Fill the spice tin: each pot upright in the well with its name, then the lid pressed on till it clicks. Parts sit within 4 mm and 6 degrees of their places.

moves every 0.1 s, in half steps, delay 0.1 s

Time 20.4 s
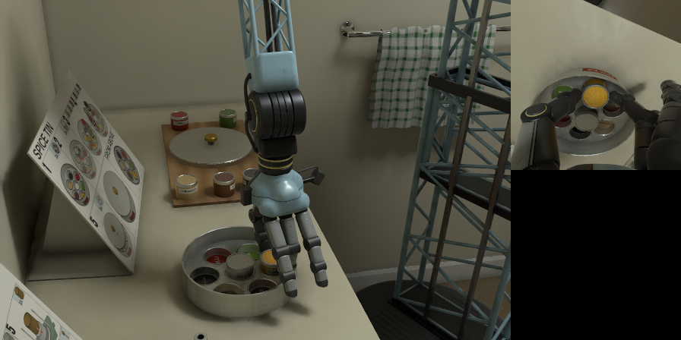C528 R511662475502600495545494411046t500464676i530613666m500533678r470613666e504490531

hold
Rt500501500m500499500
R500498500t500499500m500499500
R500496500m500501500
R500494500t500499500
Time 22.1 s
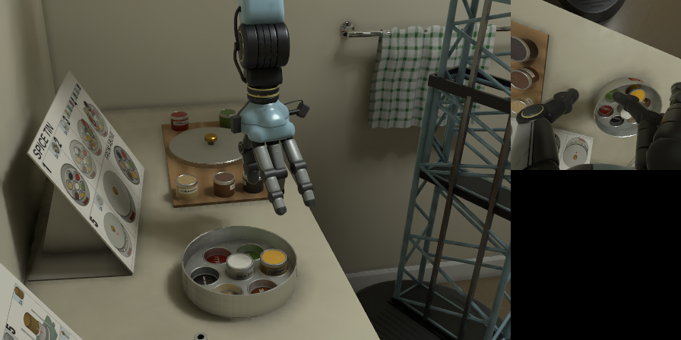C528 R504643514502600495547494412060t500457676i530624657m500540678r470623659e504467562

R483496609e503484574
R483498609e505486575
R483500609501498498500e506490576
R480500609e508492577
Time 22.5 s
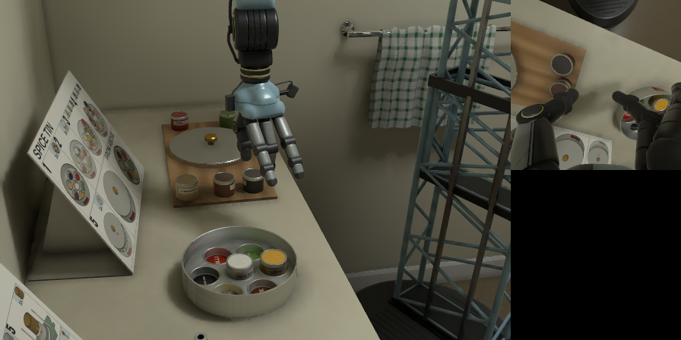C528 R501642538502600495548494412060t500457676i530624657m500540678r470623659e505464579

R481500608e511492577
R483500609e513496581
R483502609502498501500e516504591
R483504609
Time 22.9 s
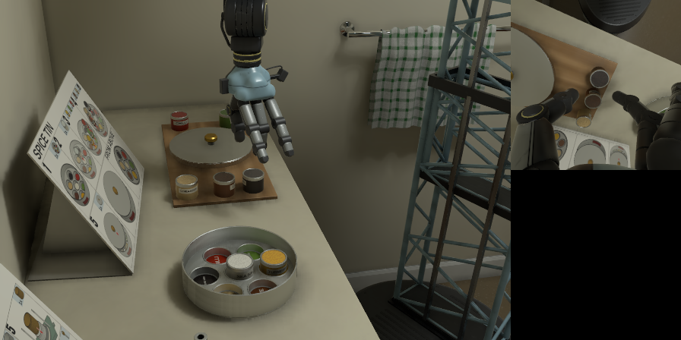C528 R497642562502600495549495413060t500457676i530624657m500540678r470623659e508463598

R483504609500498500500
R481502608
R481504608e537516609
R483504609e543520608
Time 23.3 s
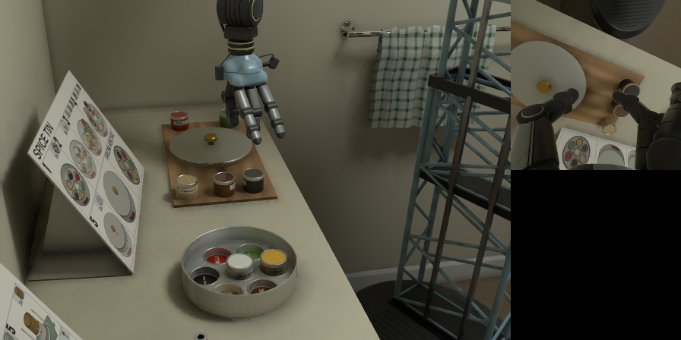C528 R493643586502600495550495413060t500457676i530624657m500540678r470623659e515465620

R484506607500498500500e547520603
R483506606e548522597
R481506608e550524591
R481506608e552526585
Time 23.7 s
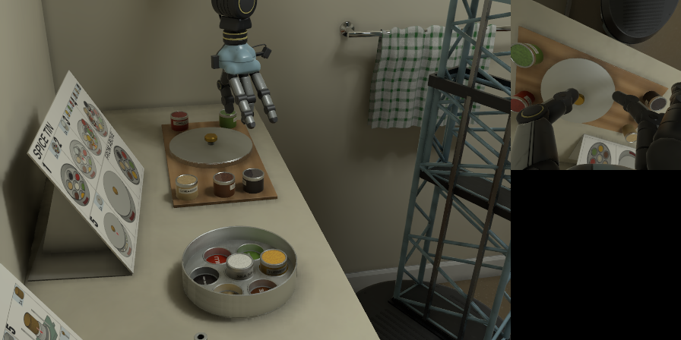C528 R489644609503600495551494414060t500457676i530624657m500540678r470623659e526471642

R483506609500498500500e553528578
R483506606e553528570
R483506599e547530561
R485506588502500501500e541526549
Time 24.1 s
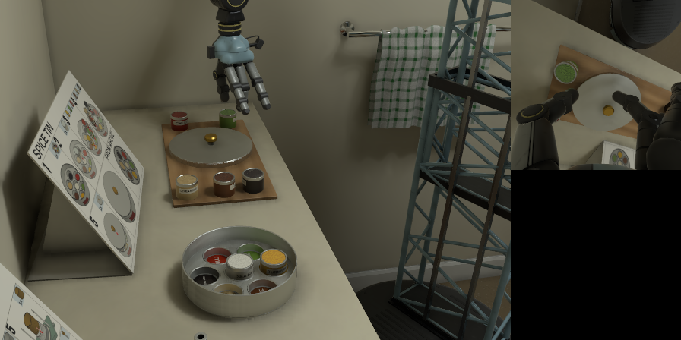C528 R485646633503600495551494414060t500457676i530624657m500540678r470623659e538477659

R490504565
R495502538
R495500516
hold
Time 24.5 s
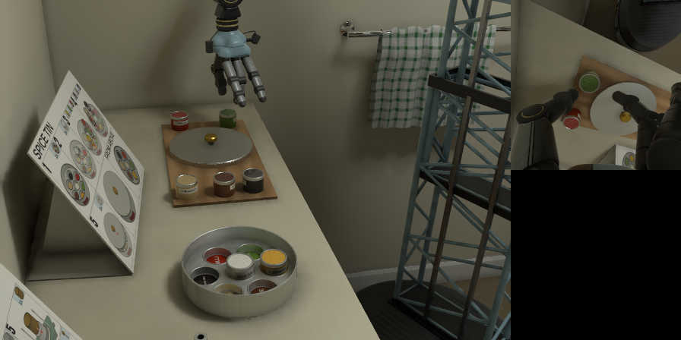C528 R483646642503600495552494414060t500457676i530624657m500540678r470623659e542481664

R500500500
hold
hold
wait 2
R499508502
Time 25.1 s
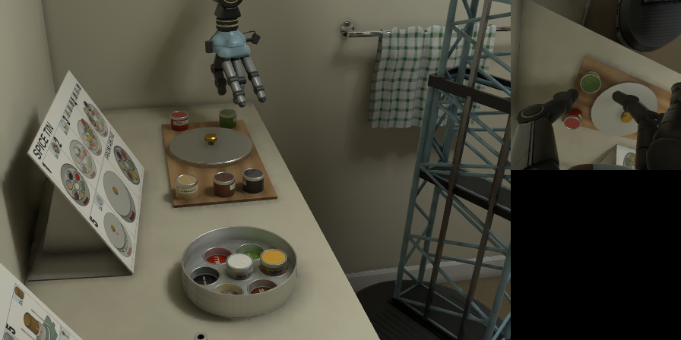C528 R483646643503600496551495414060t500457676i530624657m500540678r470623659e542480664

R499518504
R499534509
R497544510
R498546506
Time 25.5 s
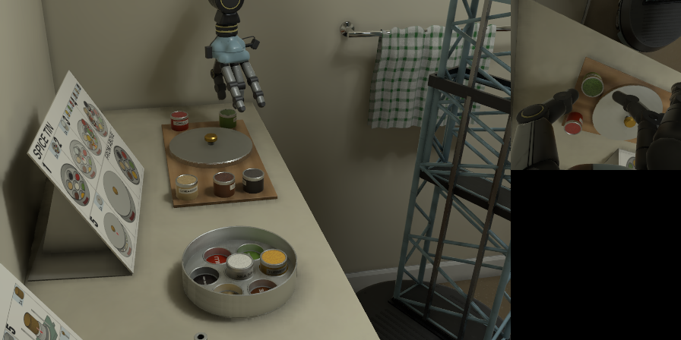C528 R483653644503600495551495414060t500457676i530624657m500540678r470623659e541486664

R499540502t500502500m500498500
R500528500t500505500m500495500
R502518501m500495500
R502508501t500505500m500495500
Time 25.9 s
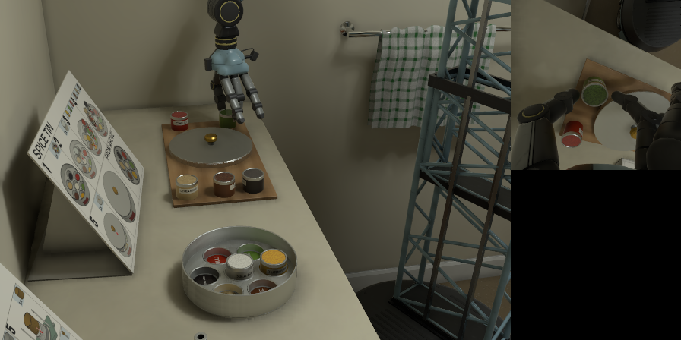C528 R483660645503600495551495414053t500460676i530624657m500537678r470623659e539492664

Rt500505500m500495500
R500500500500498500500t500505500m500495500
Rt500501500m500495500
Rt500502500i500498502m500496499r500501499
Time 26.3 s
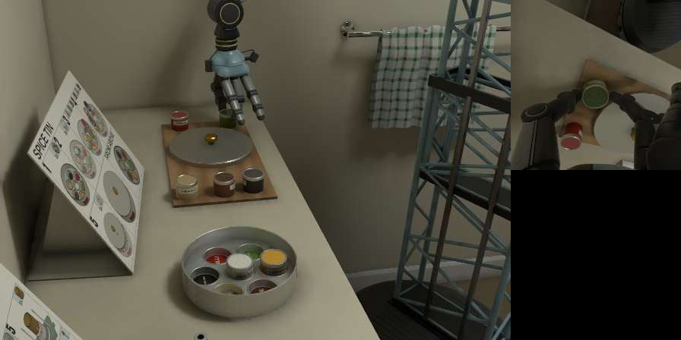C528 R483660645503600495552495415047t500464676i530624657m500533679r470623659e539492664

Ri500496504r500498501
R500498500i500494505r500497502
R500488500i500492506r500498502e508494506
R501472498
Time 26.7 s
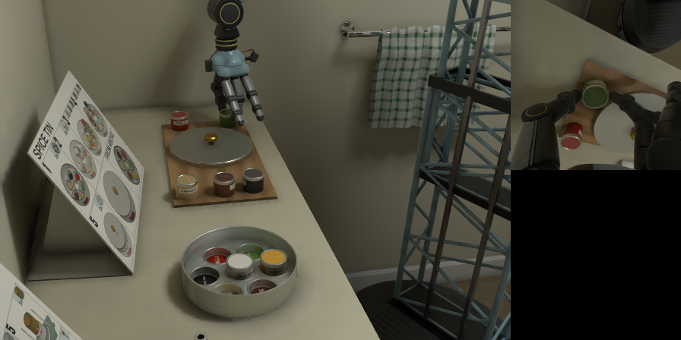C528 R483659645503600495552495415047t500463676i530618662m500533678r470616664e539492664

R501446498i500496503r500502498
R499426494
R503420472500496500500
R507432446500492500500e502438480
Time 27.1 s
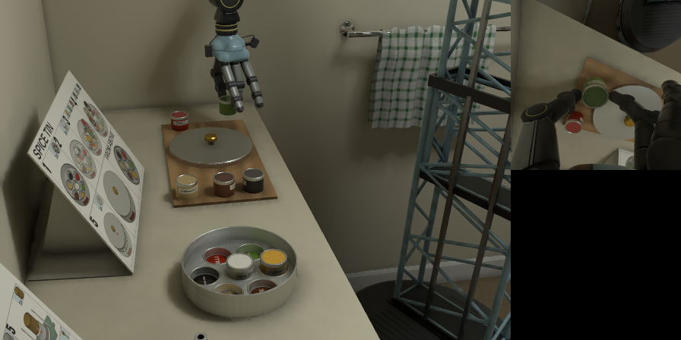C528 R483645642502600496553495415047t500463676i530614665m500533678r470614666e542479663

R507460419500488500500i500499501
R510486401498486499500
R510496394498484499500
R512498395501484498500e452484443
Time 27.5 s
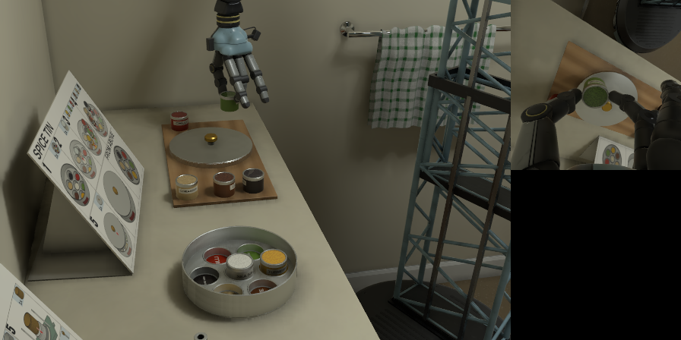C528 R485640622503600496562495421047t500463676i530614666m500533678r470613667e535471653

R513498396501484498500e453488442
R512498395498484499500
R510500394498484499500
R512500395500484500500
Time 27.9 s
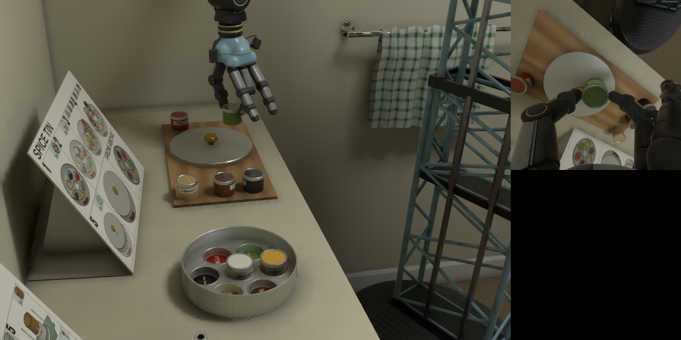C528 R488640599504600496571495429047t500463676i530613666m500533678r470613667e525468639

R512500395500484500500e457494427
R512500395498484499500e460500432
R512500395498484499500e463500431
R512502395500484500500e464504427
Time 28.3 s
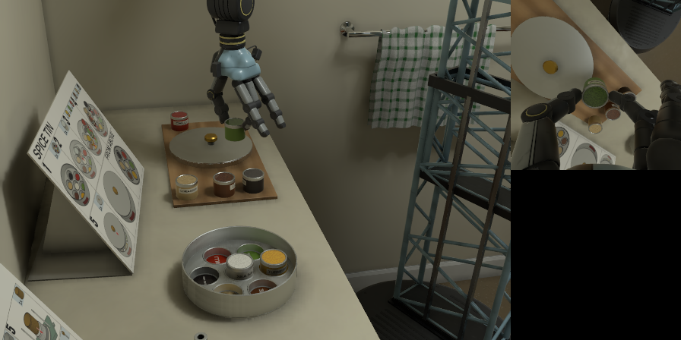C528 R490640576504600497579495438047t500463676i530613666m500533678r470613667e515468622

R512504395500484500500e465510425
R512504395500484500500e468510428
R512504395500484500500e470514426
R512504395500484500500e472514426
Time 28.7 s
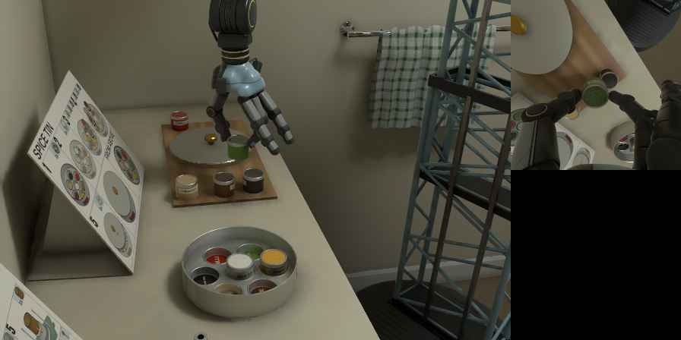C528 R493641553505600498586495449047t500463676i530613666m500533678r470613667e508470606

R512504395500484500500e475514425
R512504395499484502500e478516428
R512504395497484500500
R513506396498482499500
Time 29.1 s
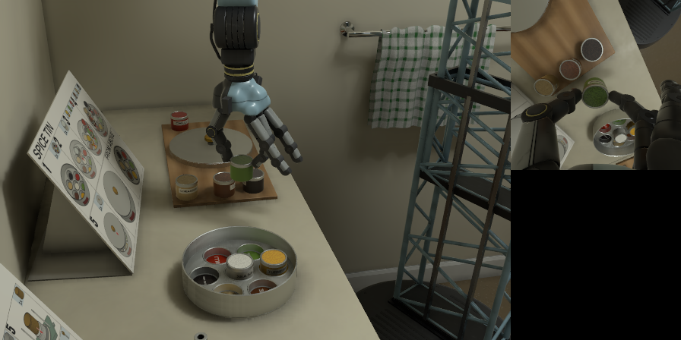C528 R495642530505600498591495459047t500463676i530613666m500533678r470613667e503474590

R512506395500484500500e484526427
R510504394499484502500
R512506395500484500500
R511506397500484500500e492528425
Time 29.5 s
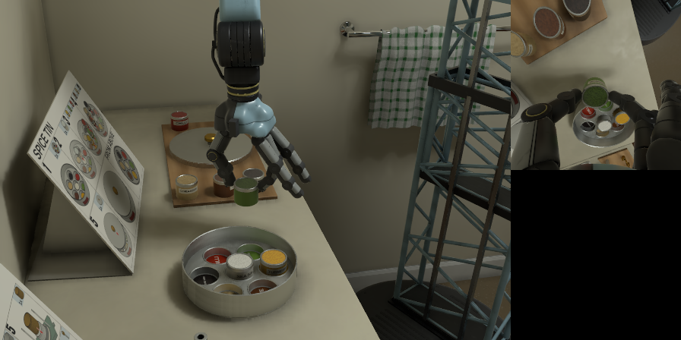C528 R498644507505600498596495471047t500463676i530613666m500533678r470613667e500479573

R510506404499486502500e494528436
R511504417499488502500
R506502440499490502500
R504502464500494500500
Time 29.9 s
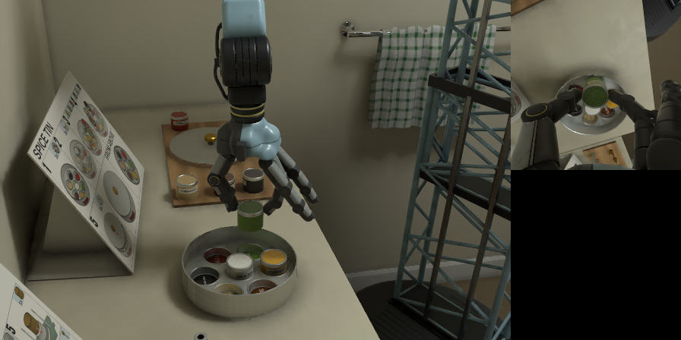C528 R500645489505600499598495480047t500463676i530613666m500533678r470613667e499484560

R503500482
hold
hold
hold
hold
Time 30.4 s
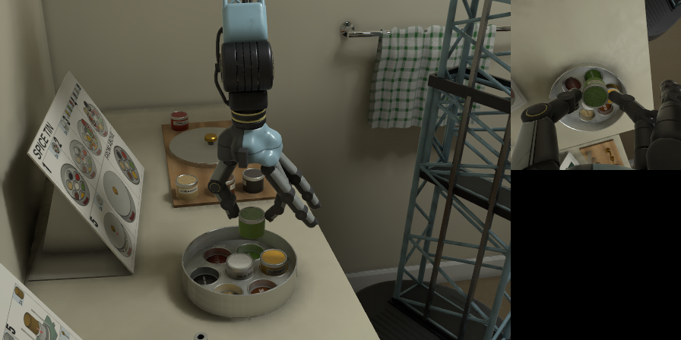C528 R500645487505600499598495481047t500463676i530613666m500533678r470613667e499485559

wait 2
R500510503
R500522503
R499538502
R498548503e493540493
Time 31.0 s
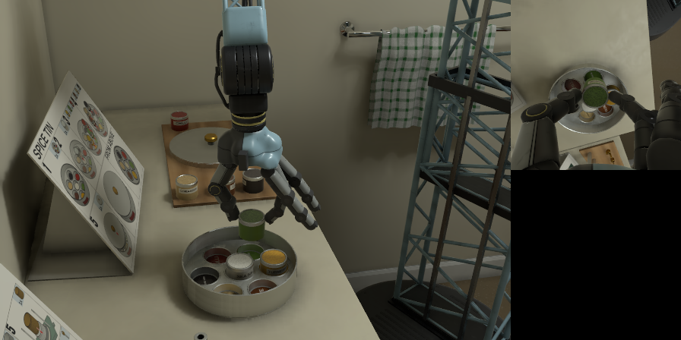C528 R500648487505600499598495481047t500463676i530613666m500533678r470613667e498488557

R500544503e494540495
R500534500
R503526500
R503522500
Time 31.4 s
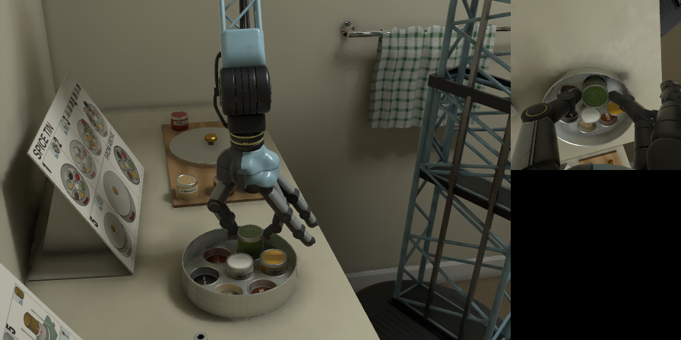C528 R500657487505600499598495481047t500463676i530613666m500533678r470613667e497495556

R500520500
R499518502
hold
hold
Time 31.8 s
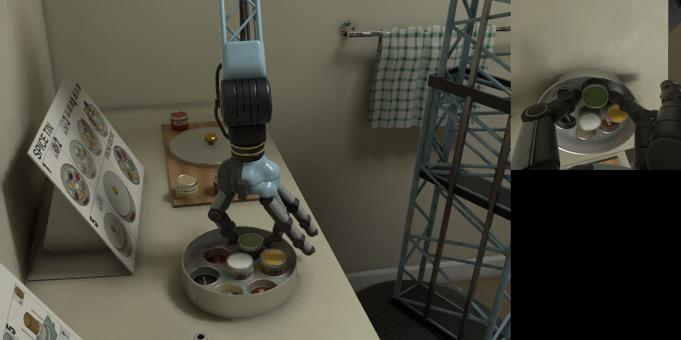C528 R500662487505600499598495481046t500463676i530613666m500533678r470613667e497498555

hold
R500500500
hold
hold
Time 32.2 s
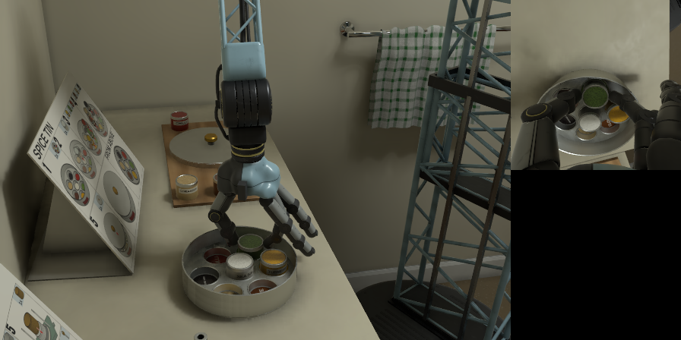C528 R500661487505600499598495481046t500463676i530613666m500533678r470613667e497498555

Rm500498499r500504497
R500498500t500501500m500499500r500501499
R500496500t500499500m500501500r500501500
R500494500
R500486500t500499500m500501500r500501499
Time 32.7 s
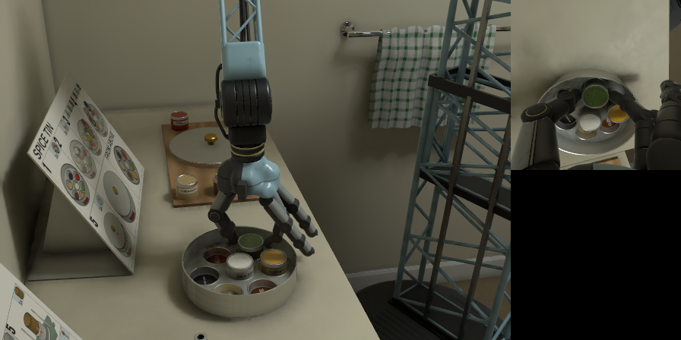C528 R500661487505600499598495481049t500462676i530613666m500534678r470613667e497497555

R502474501t500498500m500501500r500499501
R499446504t500496500i500501499m500504500e504458522
R494424515t500499500i500506496m500502500r500506496e506442536
R483430547t500497500i500508494m500504500r500509493e506440556
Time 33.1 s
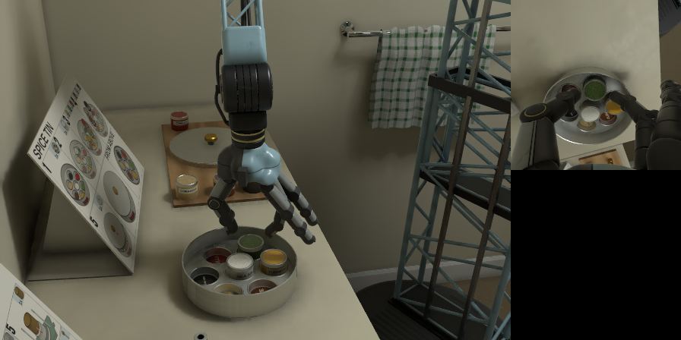C528 R499650489504600499598495481053t500460676i530615665m500537678r470614666e498488559

R475452578t500497500i500508494m500504500r500506495e505454578
R467476597i500504496m500504500r500506495e504472590
R465490603i500504496r500505495
R465496606
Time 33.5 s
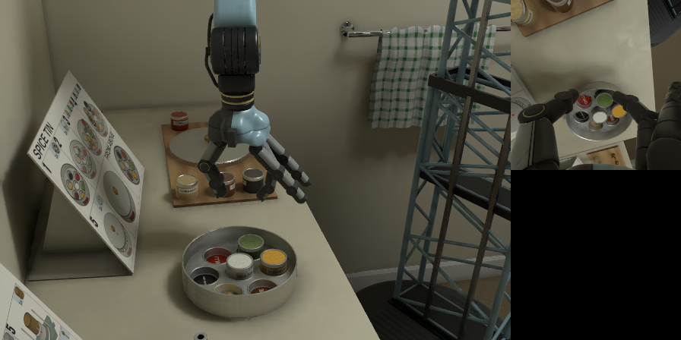C528 R493643508505600499598495481059t500458676i530623659m500540678r470623659e500480577

R465496606r500502498e509492586
R464496605r500503497
R464496605r500503497
R464498605r500505496e519496583
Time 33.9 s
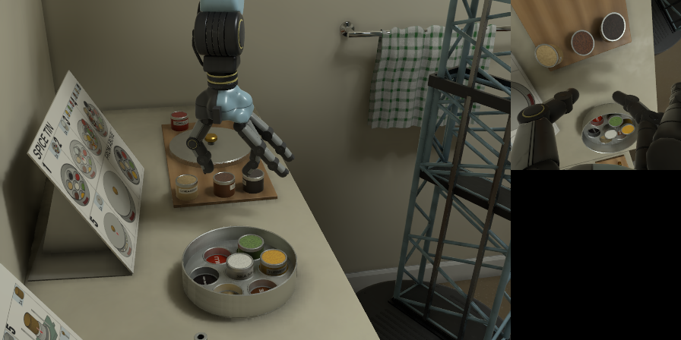C528 R485642531505600499598495481060t500458676i530624657m500541678r470620661e502478595

R465498606e521502584
R465500606e523500581
R464500605e524504576
R465502603e525510575
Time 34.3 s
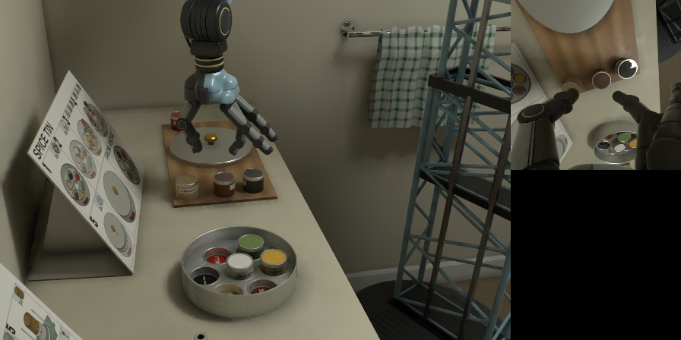C528 R477642555505600499598495482060t500458676i530624657m500541678r470623659e507478613

R464502605
R465504606500500500500
R465504606e530516568
R465504603e531520567
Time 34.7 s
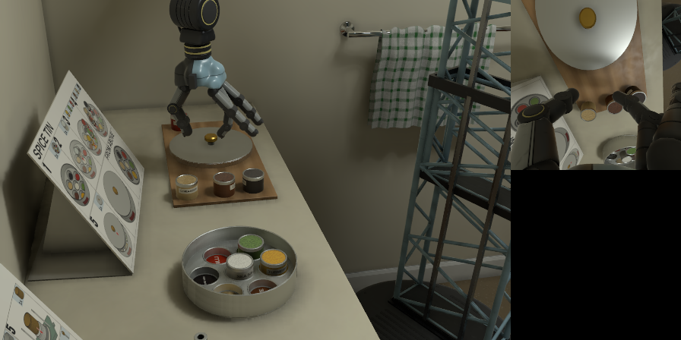C528 R469643578505600499598495482060t500458676i530624657m500541678r470623658e514481629

R465504603e530520561
R464504605e531522559
R464506605e528524553
R464506605e530528551
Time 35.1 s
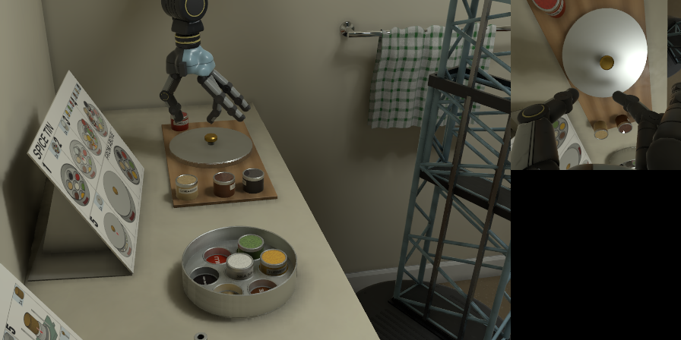C528 R462644601505600499598495482060t500458676i530624657m500541678r470623658e521486642

R465506603
R465508603
R463506602
R467506597e521534532
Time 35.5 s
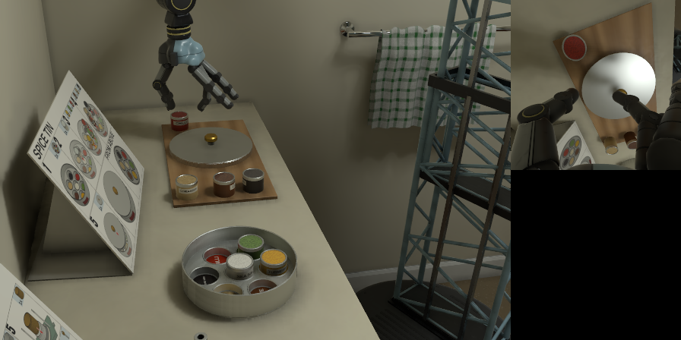C528 R454645624505600498598495482060t500458676i530624657m500541678r470623658e526494652

R471506588e519534528
R479506564e512528518
R486502537502500501500
R494500515
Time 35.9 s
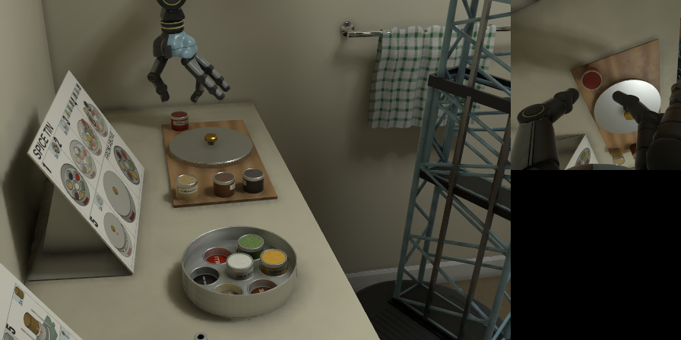C528 R449646638505600498598495482060t500457676i530624657m500541678r470623658e529500656

hold
hold
hold
hold
hold
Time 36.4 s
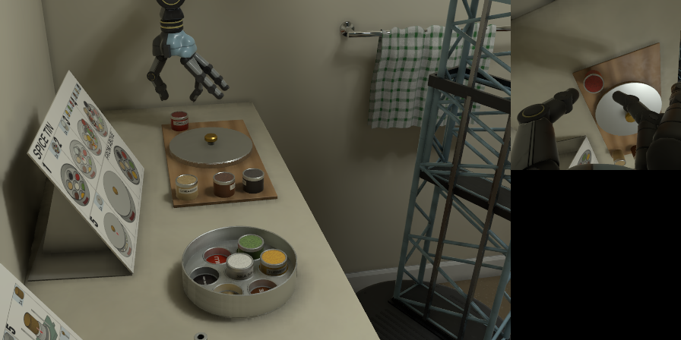C528 R449646639505600499598495482060t500457676i530624657m500541678r470623658e529500656

hold
R500508500
R500518500
R499534502
R498546503
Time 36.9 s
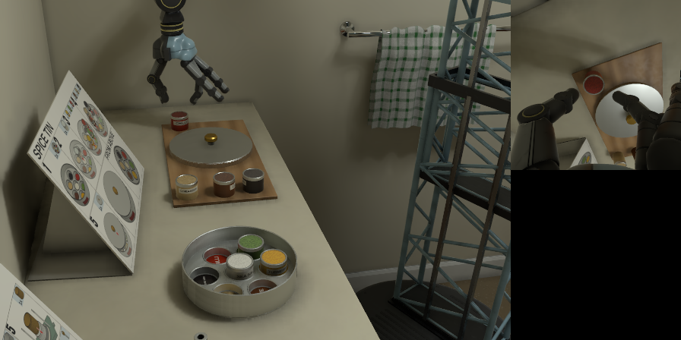C528 R448650639505600499598495482060t500457676i530624657m500541678r470623658e529503656

R499548502
R499540502t500502500m500498500
R501528498t500506500m500495500
R501518498m500495500
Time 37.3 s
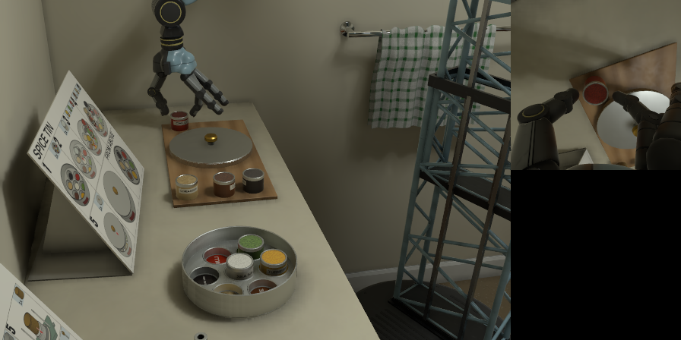C528 R448659639505600499598495482057t500459676i530624657m500539678r470623658e527510654

R500508500t500506500m500495500
Rt500506500m500495500
Rt500506500m500495500
R501500498t500502499m500498499
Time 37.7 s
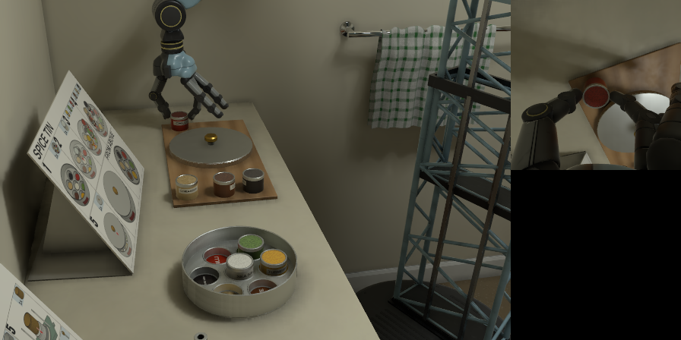C528 R448660639505600499598495482047t500465677i530624657m500535679r470623658e527511654

Rt500502499i500496503m500495499r500499500
Ri500494505r500498502
R500498500t500503499i500494505r500497502
R500488500i500496504r500499501
R500472500i500495504e510482510
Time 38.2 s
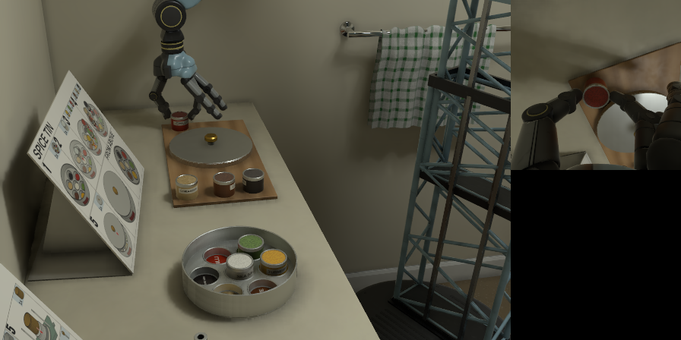C528 R448660639505600499598495482046t500465676i530619662m500534678r470618663e527510654

R500444500
R502424497
R507420473500494500500i500498501
R513432445498488499500
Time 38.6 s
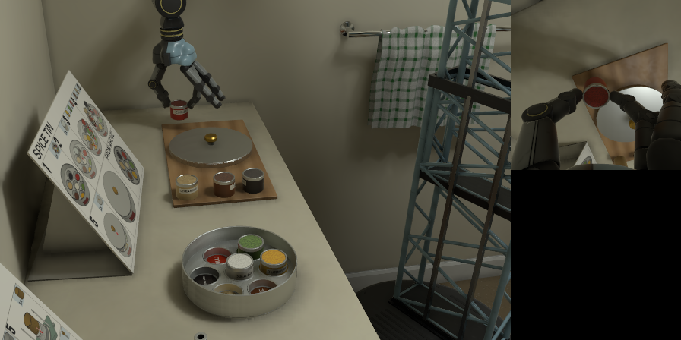C528 R448647638504600499598496482046t500465676i530614665m500534678r470619663e529498656

R519458420498484499500e493452483
R523484403500482497500e481470472
R523498396501482498500e474480464
R523500393500480500500e473486463
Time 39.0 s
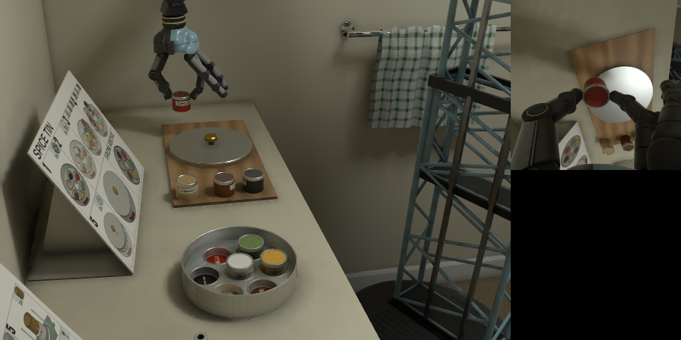C528 R453640620505600500600495495046t500465676i530613666m500534678r470619662e526490650

R523498396498480499500
R524496399498480499500
R525500397500480500500
R525500394500480500500e469492451
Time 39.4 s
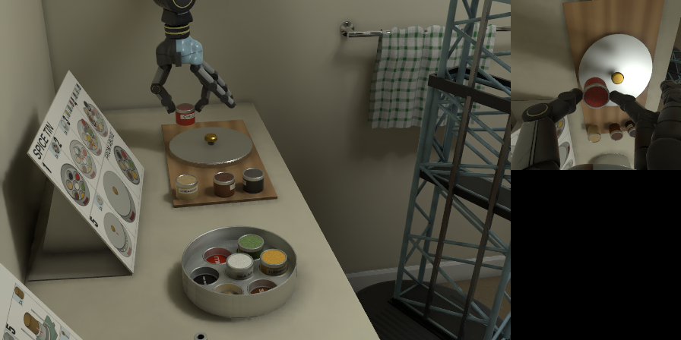C528 R458640597505600501599495510046t500465676i530613666m500534678r470619662e519486639

R525500394498480499500e471496452
R525500397498480499500e470498449
R524502399500480500500e468500442
R523502396500480500500e469502441
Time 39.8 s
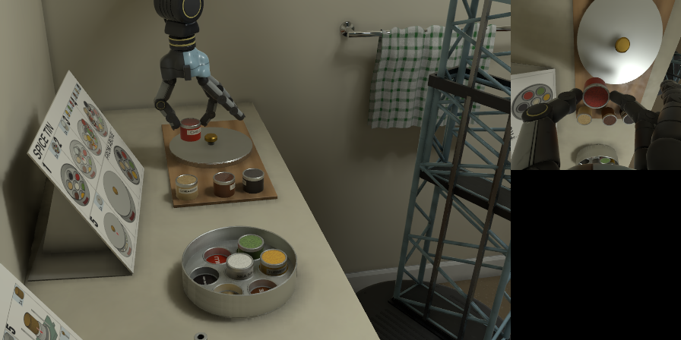C528 R463640575505600501597495525046t500465676i530613666m500534678r470619662e512485628

R523502396498480499500e470504439
R525502397498482499500e471506437
R525504397500482500500e473508436
R523504396500480500500e473510431
